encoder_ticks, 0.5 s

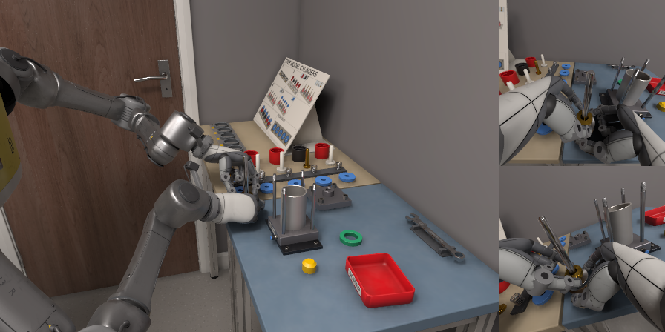R joints 30 25 -59 109 -10 -59 124, 619 51 16, 31 75 -59, 93 -38 0, 27, tips 14 20 134, 17 78 135, 7 48 68, -11 47 60. L joints 44 48 -65 122 13 -64 118, 621 59 51, 18 -59 -79, -96 -28 -1, 21, tips 14 -24 134, 17 -73 135, 7 -49 68, -11 -47 60. Torso joints 652. Base. Camera 444 -741 500, 21 89 -42, 97 -24 -2
2395,2329,1379,3292,1934,1378,3453,27,14,20,134,17,78,135,7,48,68,-11,47,60,2553,2590,1305,3438,2198,1319,3396,21,14,-24,134,17,-73,135,7,-49,68,-11,-47,60,652,0,0,2048

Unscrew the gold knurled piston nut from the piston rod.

2395,2329,1379,3292,1933,1377,3453,12,19,45,128,19,52,128,7,48,68,-11,46,61,2732,2709,1152,3343,2589,1753,2989,27,14,-21,134,16,-80,135,6,-48,79,-11,-44,70,651,0,0,2048
